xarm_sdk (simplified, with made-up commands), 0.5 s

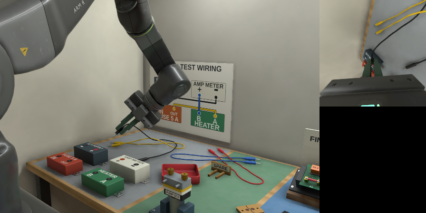R 581 274 94, -34 66 -67, 35 -57 -74, 7. Base. Camera -28 -394 347, 75 63 -20, 64 -77 0
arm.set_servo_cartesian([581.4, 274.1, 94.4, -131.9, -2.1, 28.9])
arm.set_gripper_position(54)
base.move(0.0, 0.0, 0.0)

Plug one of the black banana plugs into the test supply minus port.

arm.set_servo_cartesian([564.7, 292.6, 116.7, -128.8, -23.9, 29.2])
arm.set_gripper_position(0)
